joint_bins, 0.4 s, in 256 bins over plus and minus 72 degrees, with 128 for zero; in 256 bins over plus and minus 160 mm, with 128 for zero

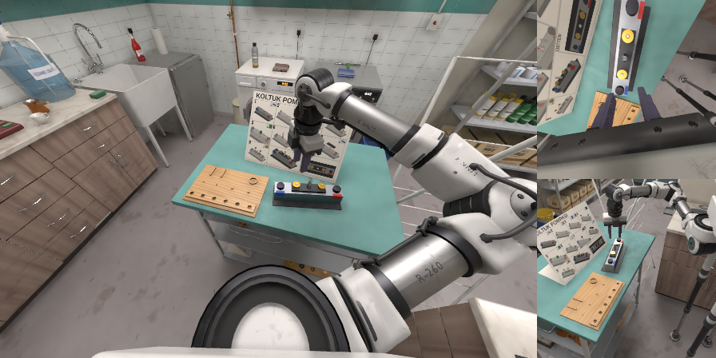R joints 71 102 -74 115 -73 98 117, 653 -88 1079, 0 0 -100, -94 -34 0, 39. Torso joints 673. Camera 248 2 1462, 66 1 -75, 2 -100 0

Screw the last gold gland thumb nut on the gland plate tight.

129 129 130 128 130 129 128 90 128
